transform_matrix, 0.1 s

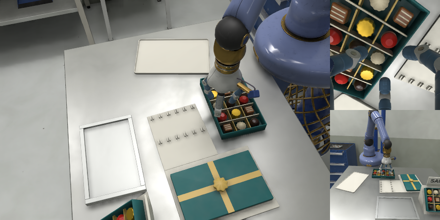R 401 249 964, 0 0 -100, 99 12 0, 54, tips 0 -35 147, 30 17 147, -30 17 147. Camera 581 743 1657, -2 -58 -82, -99 12 -6
matrix: -0.119 0.993 0.005 0.401 0.993 0.119 0.002 0.249 0.001 0.005 -1.000 0.964; gripper: 0.054; thumb: 0.000 -0.035 0.147; index: 0.030 0.017 0.147; middle: -0.030 0.017 0.147

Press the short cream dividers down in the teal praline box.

matrix: -0.119 0.993 0.005 0.403 0.993 0.119 0.001 0.259 0.001 0.005 -1.000 0.970; thumb: 0.000 -0.036 0.147; index: 0.031 0.018 0.147; middle: -0.030 0.017 0.146
